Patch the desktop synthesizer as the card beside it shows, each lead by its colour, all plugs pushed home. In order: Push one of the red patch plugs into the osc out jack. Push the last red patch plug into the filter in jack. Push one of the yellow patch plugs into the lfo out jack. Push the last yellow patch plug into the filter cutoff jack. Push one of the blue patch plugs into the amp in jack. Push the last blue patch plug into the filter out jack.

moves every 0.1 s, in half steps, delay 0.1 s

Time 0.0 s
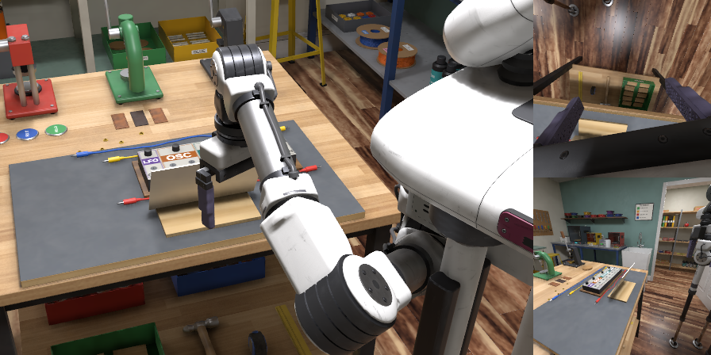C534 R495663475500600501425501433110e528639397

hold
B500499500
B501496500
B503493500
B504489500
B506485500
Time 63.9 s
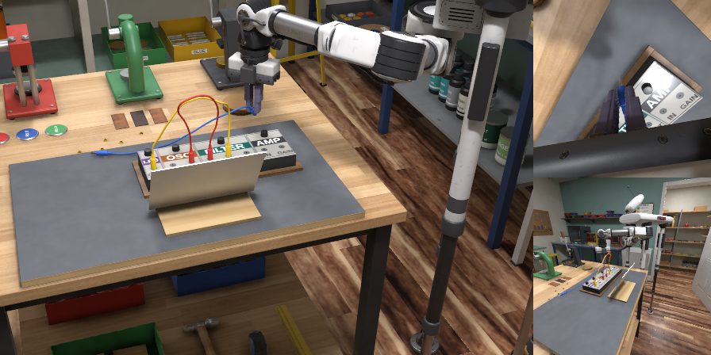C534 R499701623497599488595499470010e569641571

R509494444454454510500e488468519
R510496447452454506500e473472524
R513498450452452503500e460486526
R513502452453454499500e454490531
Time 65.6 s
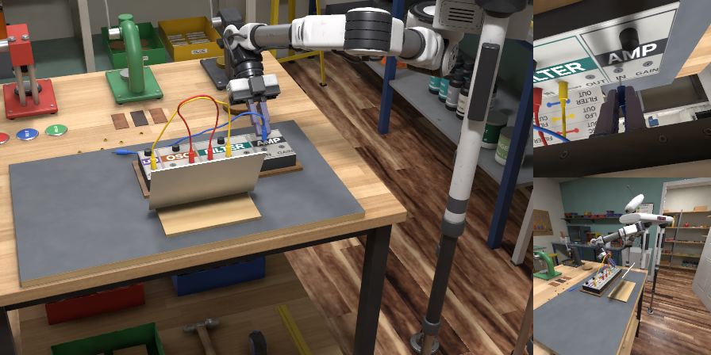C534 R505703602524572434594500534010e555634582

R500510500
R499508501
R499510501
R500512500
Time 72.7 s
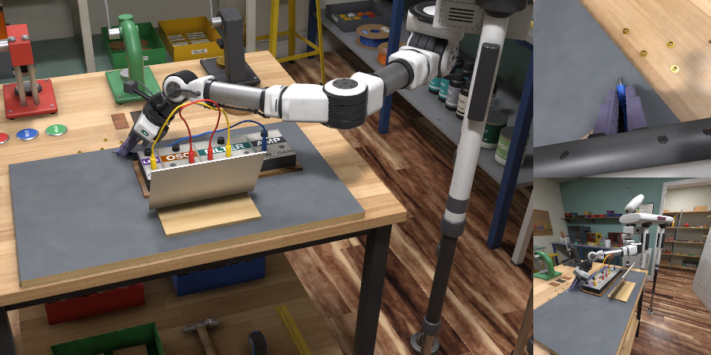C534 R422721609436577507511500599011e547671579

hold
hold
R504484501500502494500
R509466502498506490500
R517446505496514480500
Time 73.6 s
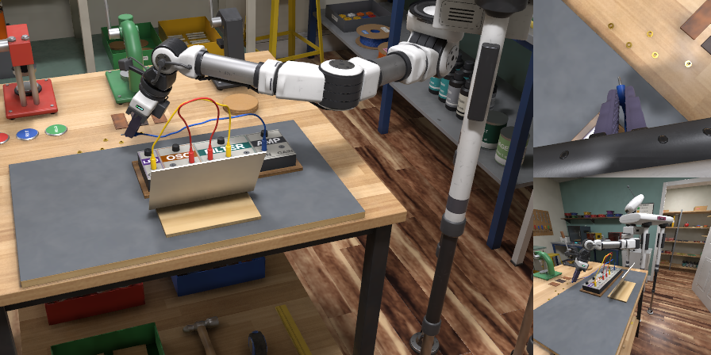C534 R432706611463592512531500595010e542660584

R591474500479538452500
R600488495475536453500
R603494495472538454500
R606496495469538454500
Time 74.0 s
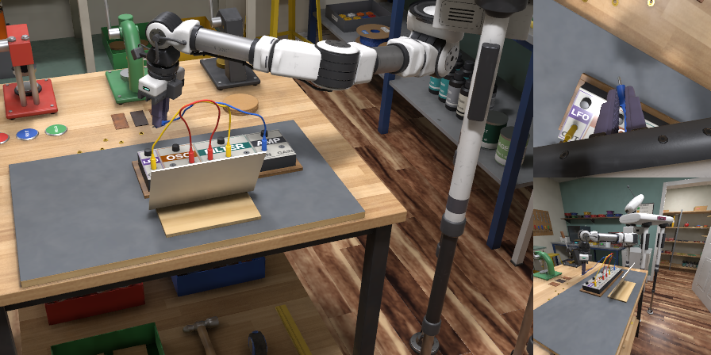C534 R451702611496600502555500584010e541652587

R606496492466538457500
R606496492464536460500
R604496491461536463500
R600498487458538466500
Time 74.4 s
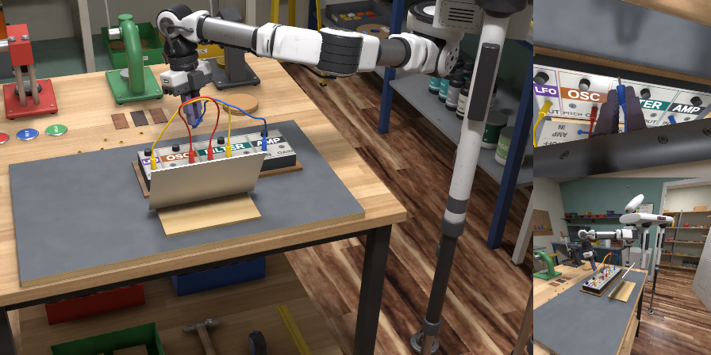C534 R471701610521595477574500567010e543645588

R594498479457538467500
R585500468454536470500
R573502460456534474500
R557508457461530481500
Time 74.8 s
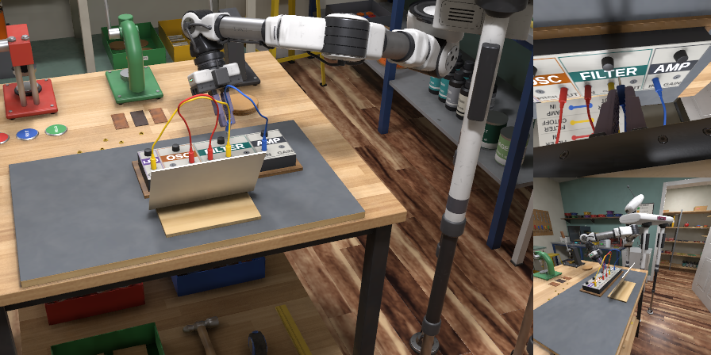C534 R487700606529580447588500548010e545639589

R543512458468524485500
R528516466478516491500e508500491
R517516478488508495500
hold
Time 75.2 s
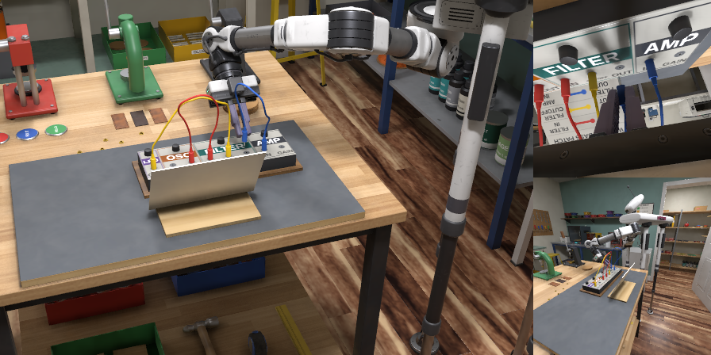C534 R495703598526565429594500534010e548637587

hold
R500500500
hold
hold
hold
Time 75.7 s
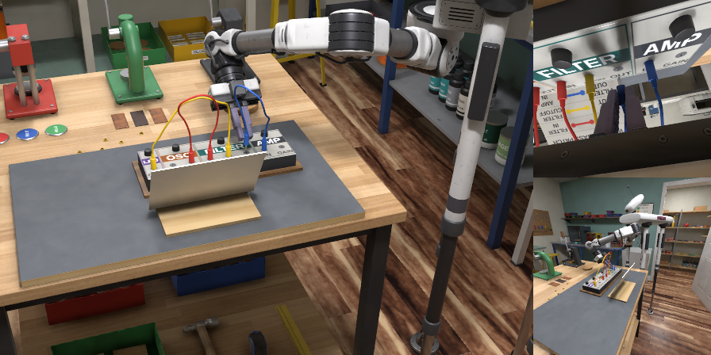C534 R495703598526565428594500534010e548637587

R500504503
R500508503
R500510503
R501508501
R501508501
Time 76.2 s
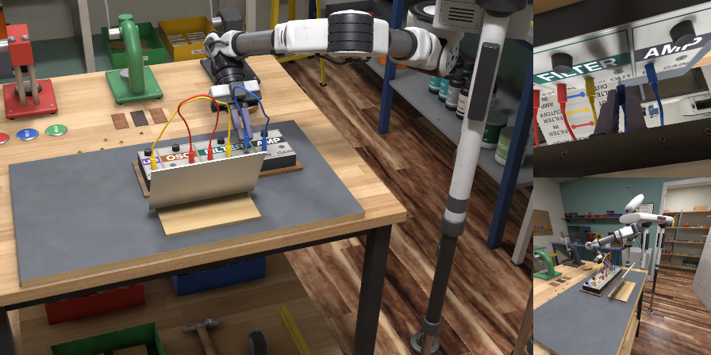C534 R495705598526565428594500534010e547637587

R500510500
R500512500
R500514500
R500514500
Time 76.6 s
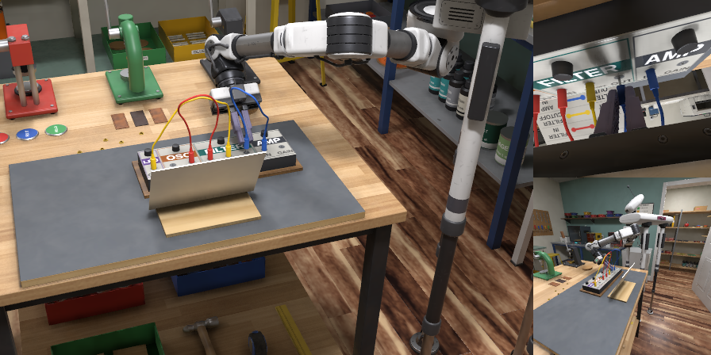C534 R495707598526564428594500534010e547639587

R500516500
R500516500
R500516500
R500518500
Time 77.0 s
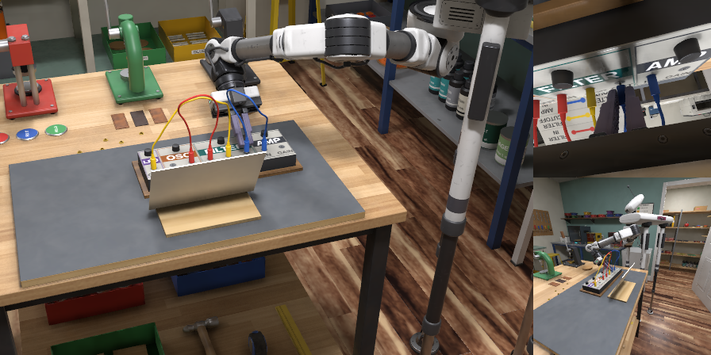C534 R495708598526564427594500534010e546640587

R500520500
R500516500
hold
R500512500
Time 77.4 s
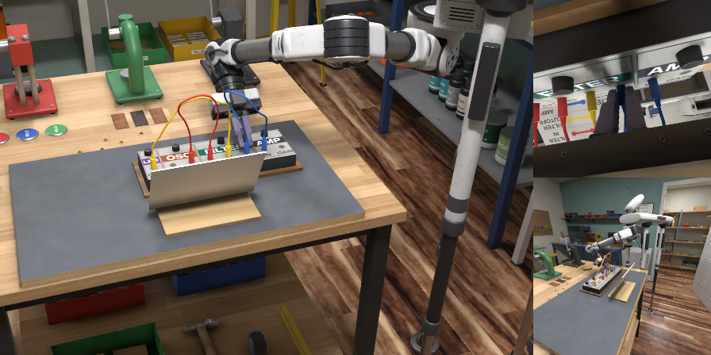C534 R495709598526563427594501534010e545640588

R500508500
R500504500
R500502500
hold
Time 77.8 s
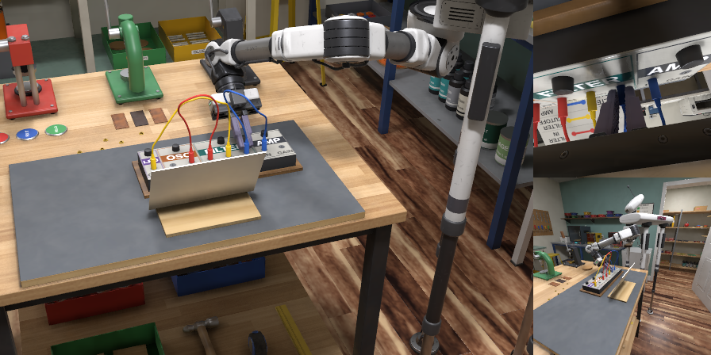C534 R495709598526564428594500534010e546640587

hold
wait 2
R500502500501502501516
hold
hold
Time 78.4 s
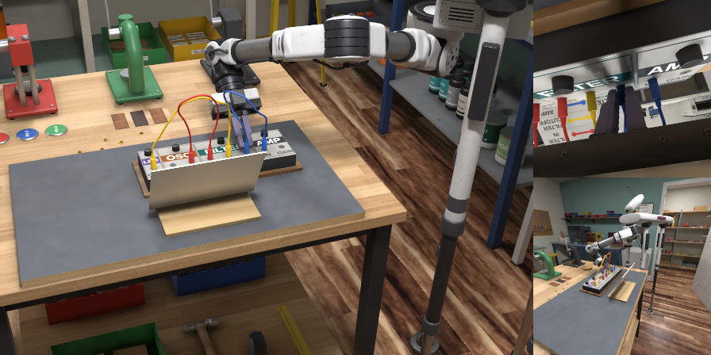C534 R495709598526564428594500534013e546640587

hold
R499494504
R494484516
R488468532504500501515
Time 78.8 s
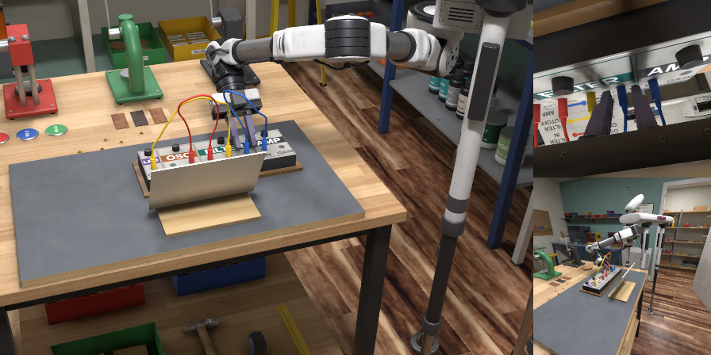C534 R495709599525565428594500533026e546639588

R483452546511500502500
R481436555520498507526
R480422562530498511500
R477414565536500513538
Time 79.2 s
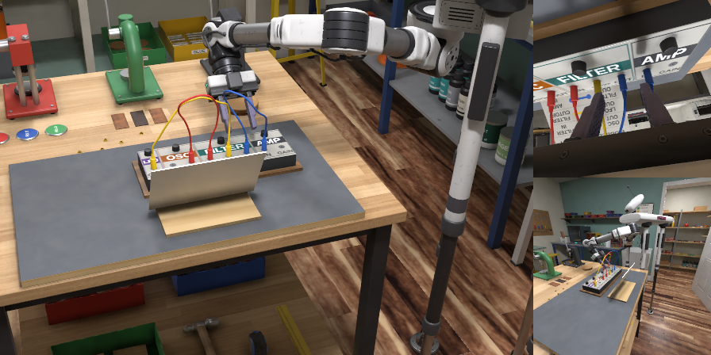C534 R492699608523572435594500534063e546634590

R476412567539500513500
R478418561539500513530
R482432551533500511500
R487450536525500508500
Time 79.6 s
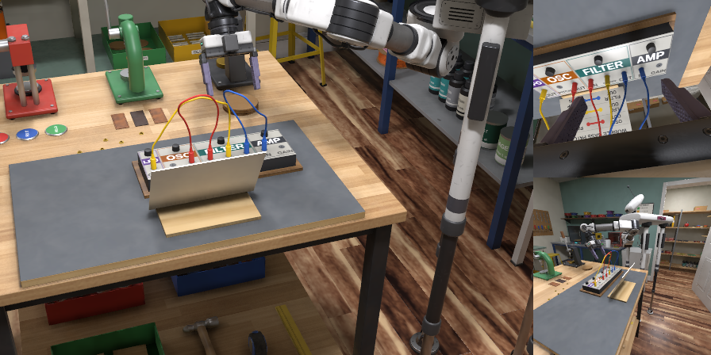C534 R487681621515589457594500534110e549630590

R493474520513500503500
hold
hold
hold
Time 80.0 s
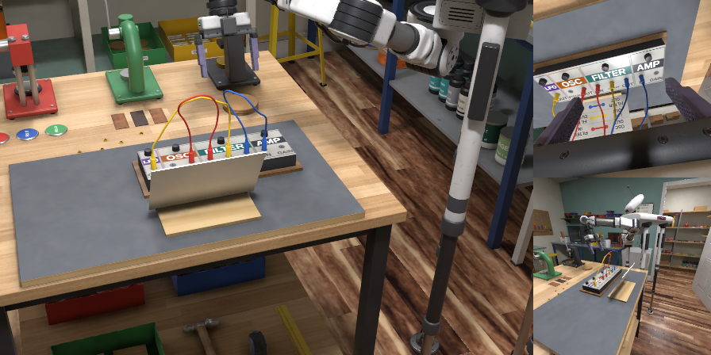C534 R486677625513593464594500533110e550629590

hold
hold
hold
hold
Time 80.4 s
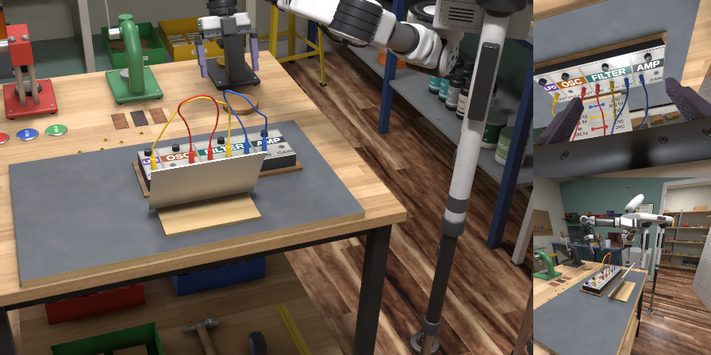C534 R486677625513592464594500533110e550629590

hold
hold
hold
hold
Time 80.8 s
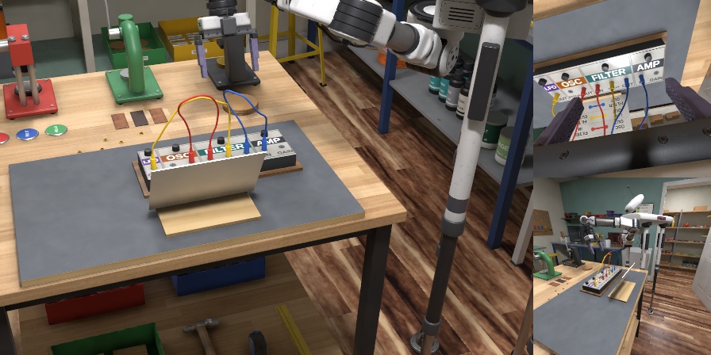C534 R486677625513592464594500533110e550629590

done
